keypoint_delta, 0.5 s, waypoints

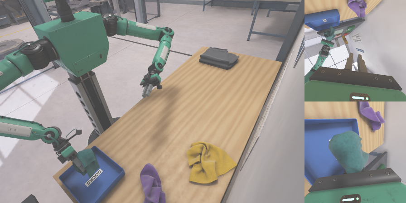R -398 711 367, 53 74 -41, 58 -67 -47, 11. L -90 548 671, -27 13 -95, 82 -49 -30, 15. Base. Camera 1646, -7 67 74, 99 10 0

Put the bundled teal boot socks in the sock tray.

R494543496507491492501495497 L501501500499499500499499499 B500500500
